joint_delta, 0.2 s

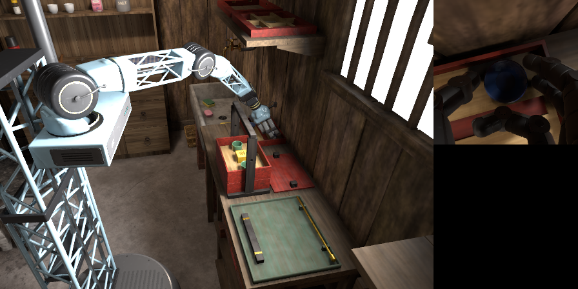R joints -42 90 11 42 119 -42 5, 823 603 44, 55 -10 -83, -17 -99 0, 71, tips 0 -48 176, 30 31 178, 0 47 178, -30 -25 126. Torso joints 740. Base. Camera 449 -827 937, 4 83 -56, 100 -5 -1

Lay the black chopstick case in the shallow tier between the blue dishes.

R500473497536495503515499t500501500i500500500m500500500r500500501 B500500500
